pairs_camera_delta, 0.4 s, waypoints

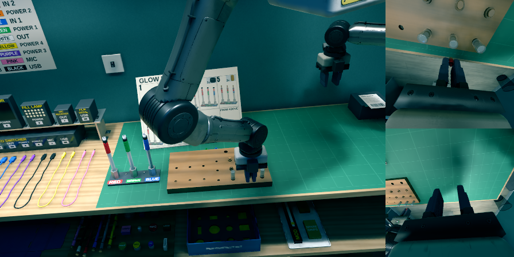R 496 -171 1098, 10 82 56, 99 -13 2, 32. L 186 153 983, 10 82 56, 100 -8 -5, 9. Base. Camera 770, -9 -82 -56

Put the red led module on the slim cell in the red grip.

R: position x=+0 y=+0 z=+0 grip=+1 | L: position x=-136 y=-58 z=-7 rotation rx=+0.0 ry=+0.0 rz=+0.1 grip=-3 | base forward=+0 left=+0 turn_left=+0.0
